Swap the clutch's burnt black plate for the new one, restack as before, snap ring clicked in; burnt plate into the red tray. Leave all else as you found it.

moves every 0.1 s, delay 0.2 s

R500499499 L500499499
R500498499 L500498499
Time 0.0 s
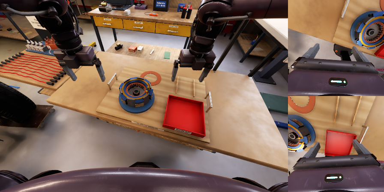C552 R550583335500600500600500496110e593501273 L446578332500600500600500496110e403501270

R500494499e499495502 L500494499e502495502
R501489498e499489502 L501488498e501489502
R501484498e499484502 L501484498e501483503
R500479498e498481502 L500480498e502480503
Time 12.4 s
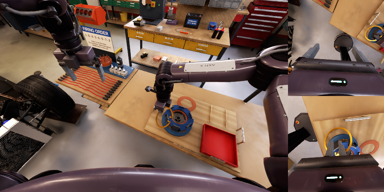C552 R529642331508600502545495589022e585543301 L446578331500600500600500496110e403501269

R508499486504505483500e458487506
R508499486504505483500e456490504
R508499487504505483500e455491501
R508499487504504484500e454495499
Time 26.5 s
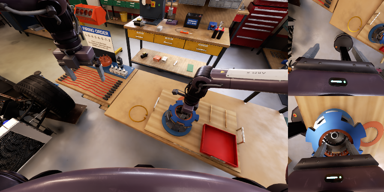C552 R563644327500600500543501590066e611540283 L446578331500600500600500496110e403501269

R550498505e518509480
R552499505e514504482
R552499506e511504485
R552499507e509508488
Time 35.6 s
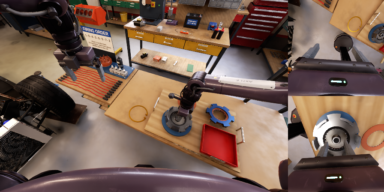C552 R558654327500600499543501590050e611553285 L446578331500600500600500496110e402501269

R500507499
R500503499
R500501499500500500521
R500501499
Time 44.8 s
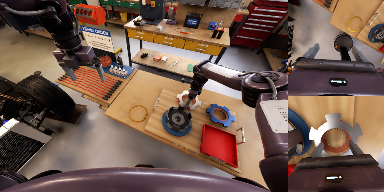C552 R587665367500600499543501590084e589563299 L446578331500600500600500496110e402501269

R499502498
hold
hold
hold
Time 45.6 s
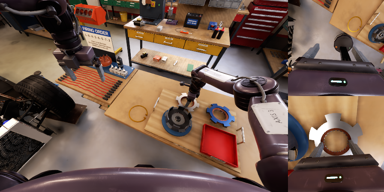C552 R587670367500600500543500590084e588565299 L446578331500600500600500496110e402501269

hold
R500499498
R500499498
hold
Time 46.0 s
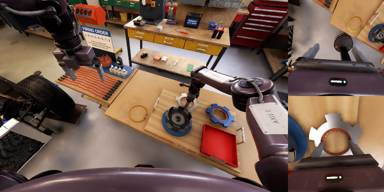C552 R587671367500600500544500590084e587566299 L446578331500600500600500496110e402501269

hold
R499498497500500500490
R499498497500500500490
R500498498500500500490
R500498498500500500490
R499498497
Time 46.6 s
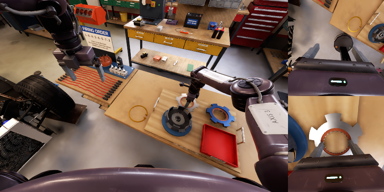C552 R587671367500600500543500590083e587566299 L446578331500600500600500496110e402501269

R500493497
R500484496
R497472493
R494461488500500500478
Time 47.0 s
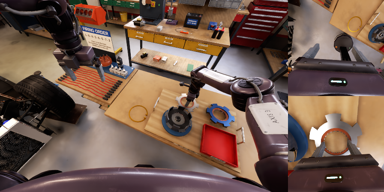C552 R587670367500600500543500590073e587566299 L446578331500600500600500496110e402501269

R489457482
R485459476e522472488
R479469468e521478486
R474481461
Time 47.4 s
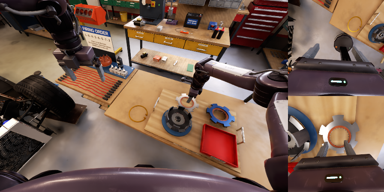C552 R584655363500600500543500590051e598555295 L446578331500600500600500496110e402501269

R471491459
R471496457
R471498458
R473499461
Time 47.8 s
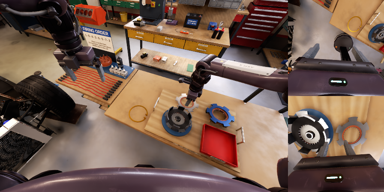C552 R573646348500600500543500590051e608549288 L446578331500600500600500496110e402501269

R477501467
R483504474
R489506483
R494506492
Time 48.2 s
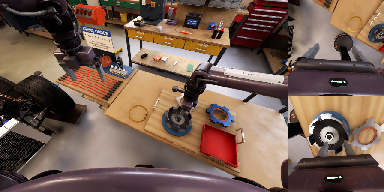C552 R561646330500600500543500590051e612550284 L446578331500600500600500496110e403501270

R498503497e497498503
hold
R500499498
hold
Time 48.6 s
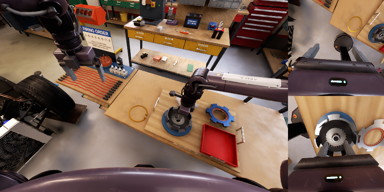C552 R558648327500600500544500590051e612550284 L446578331500600500600500496110e403501269

hold
R500502499
R500506500
R500513499500499500500
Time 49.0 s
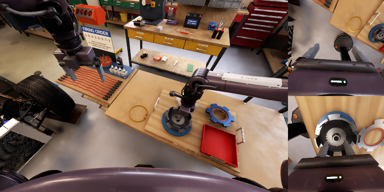C552 R558648327500600500543500590051e612550284 L446578331500600500600500496110e403501269

R499517499
R500518499
R500516499
R500512498
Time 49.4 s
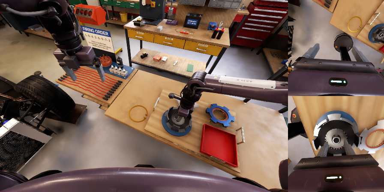C552 R558653327500600499543501590051e611553285 L446578331500600500600500496110e403501269

R500506499
R500503499
R500502499501500500519
hold
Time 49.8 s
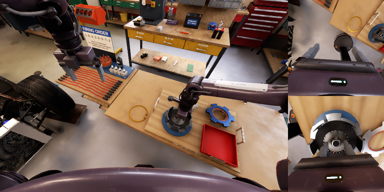C552 R558659327500600499543501590051e610555286 L446578331500600500600500496110e402501269

R500500498500500500500
hold
R500500499
hold
hold
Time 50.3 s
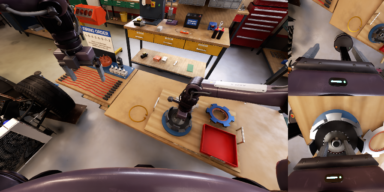C552 R558660327500600500543500590051e610556286 L446578331500600500600500496110e402501269

hold
hold
hold
hold
R500493499
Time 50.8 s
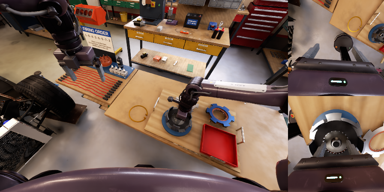C552 R558660327500600500543500590067e610556286 L446578331500600500600500496110e403501269

R500485499
R500475499
R501469498
R507471494e509485491
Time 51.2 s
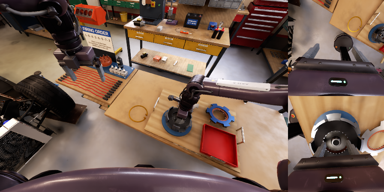C552 R558656327500600500543500590067e611555285 L446578331500600500600500496110e402501269

R516479488
R529489480
R539496474
R543501470
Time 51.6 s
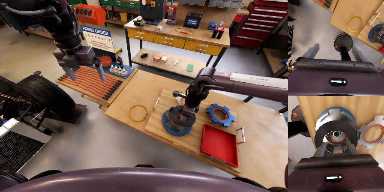C552 R564644323500600500543500590067e615549280 L446578331500600500600500496110e403501269

R543502470
R543503470
R543505471
R542509472
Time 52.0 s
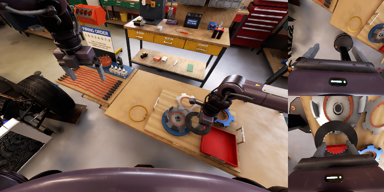C552 R584645309499600500543500590067e629551256 L446577331500600500600500496110e402501270

R540514472
R538518473
R535521475
R527521481
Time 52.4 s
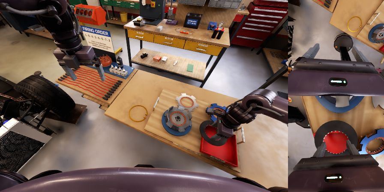C552 R601650299499600500543500590067e633554240 L446577332500600500600500496110e402501270

R519519486
R510514492
R503509497
R500505499
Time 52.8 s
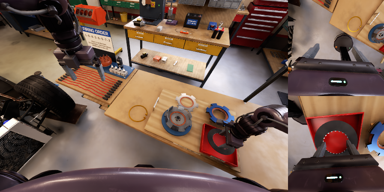C552 R612660291499600500543501590067e633555229 L446577332500600500600500496110e402501270

hold
hold
hold
hold
hold
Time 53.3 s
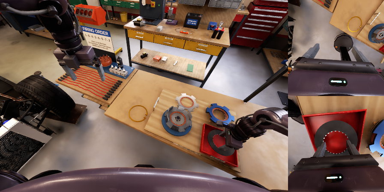C552 R612662291499600500543500590067e633556230 L446577332500600500600500496110e402501270

R498498500
R497498500
hold
hold
hold
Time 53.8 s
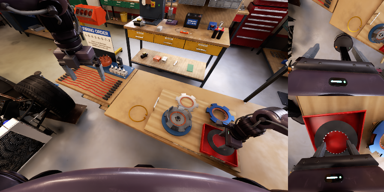C552 R612662291499600500543500590067e633556230 L446577332500600500600500496110e402501270

R500503498
R500509498
R499514498
R499517499
R499514499
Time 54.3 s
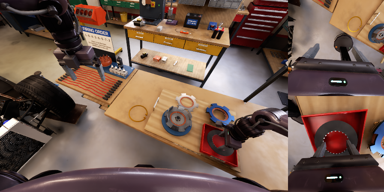C552 R612664291499600500543500590067e633556231 L446577332500600500600500496110e402501270

R499508499
R499503499
hold
hold
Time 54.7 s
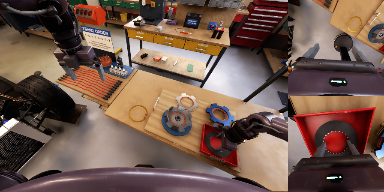C552 R612670291499600500543500590067e633556234 L446578332500600500600500496110e402501270

hold
R499498499500500500490
R499498499500500500490
R499499499500500500490
hold
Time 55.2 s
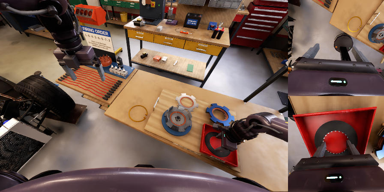C552 R612670291499600500543500590067e633556234 L446577332500600500600500496110e402501270

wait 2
R499498499
R499492500
R499485502500500500497
R496476509
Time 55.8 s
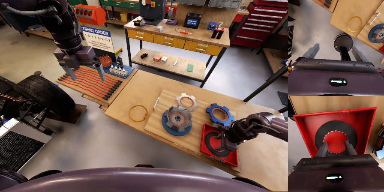C552 R612670290499600500543501590057e633556234 L446577332500600500600500496110e402501270

R492470518500500500494
R488471530
R485477539
R484481543e494494545
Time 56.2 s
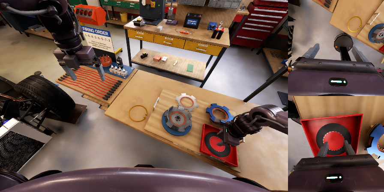C552 R610659297499600500543501590051e633555238 L446577332500600500600500496110e402501270

R484482545e490492545
R484483544e487492545
R484484543e485493543
R483486544e482494543
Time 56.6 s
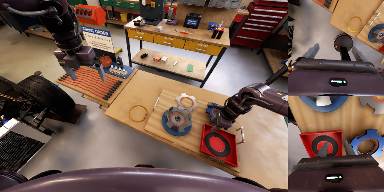C552 R605652314499600500543501590051e630553251 L446578332500600500600500496110e402501270

R483490544e478496543
R483497545e473499544
R483503546
R484513543
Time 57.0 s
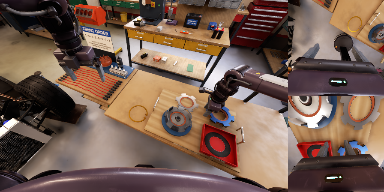C552 R598647334499600499543501590051e623551270 L446578331500600500600500496110e402501270

R486521540501500499500
R488526535
R489527531
R491525524
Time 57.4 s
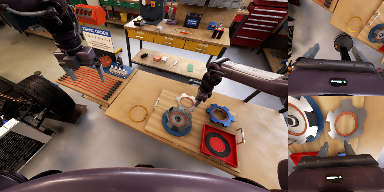C552 R591652354499600499543501590051e608554287 L446578331500600500600500496110e402501269

R494521517
R497515509
R499508503
R500503499
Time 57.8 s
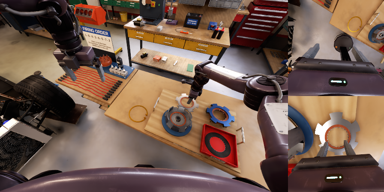C552 R587664366500600499543501590051e592563297 L446578331500600500600500496110e402501269

hold
hold
hold
hold
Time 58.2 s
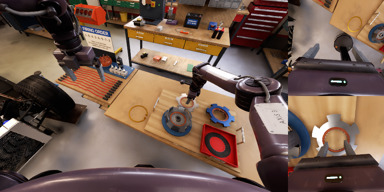C552 R587666367500600500543500590051e589565299 L446578331500600500600500496110e402501269

hold
R501499497
R501500496
hold
hold
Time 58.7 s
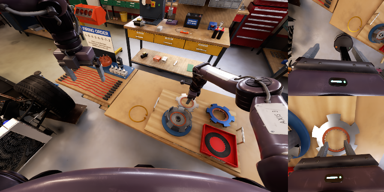C552 R587666367500600500543500590051e589565299 L446578331500600500600500496110e402501269

hold
R500501498
R501504498
R501508498500501500500
R500511497
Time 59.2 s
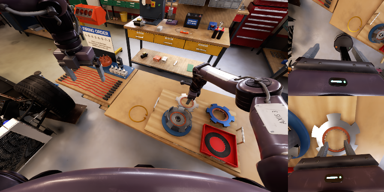C552 R587667367500600500543500590051e589565299 L446578331500600500600500496110e402501269

R500509497
R500505498
R499503498
R500501497500500500520
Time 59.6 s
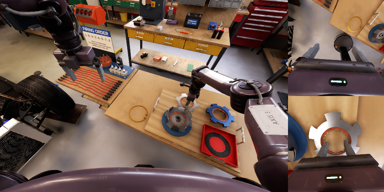C552 R588671367500600500544500590051e587568299 L446578331500600500600500496110e402501269

R500500497
R500500497
hold
hold
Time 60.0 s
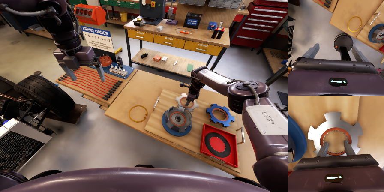C552 R588672367500600500544500590051e586570299 L446578331500600500600500496110e402501269

R500500498
hold
hold
hold
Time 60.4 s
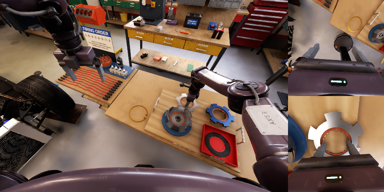C552 R588672367500600500544500590067e586570300 L446578331500600500600500496110e403501269

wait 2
R500496497
R500491497
R500481498
R499473497
R499465496
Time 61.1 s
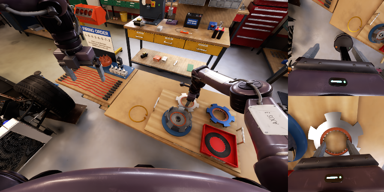C552 R588670367500600499544501590067e587569299 L446578331500600500600500496110e402501269

R498460495e511477498
R497462494e510477497
R494468490e510481496
R490475484
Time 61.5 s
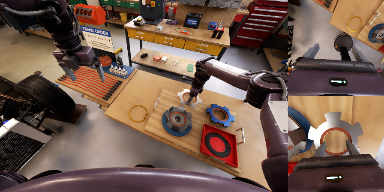C552 R587655366500600500544500590068e594559297 L446577331500600500600500496110e402501269

R485481478
R480487470
R475491464e517489487
R473494460e514488488
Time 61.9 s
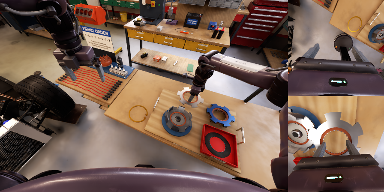C552 R582646359500600500544500590068e602552292 L446578331500600500600500496110e402501269

R471495458
R471496459
R472497461
R477498466
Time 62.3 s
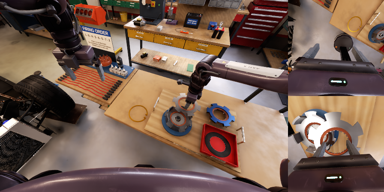C552 R570643342500600500544500590068e610548286 L446577331500600500600500496110e402501269

R482501472
R487505481
R492508488
R496508494
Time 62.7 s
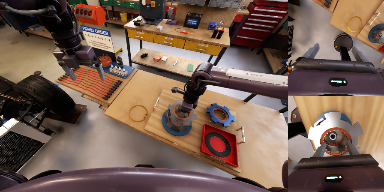C552 R560644328500600500544500590068e613549283 L446577331500600500600500496110e403501269

R499507498
R500503499
hold
hold
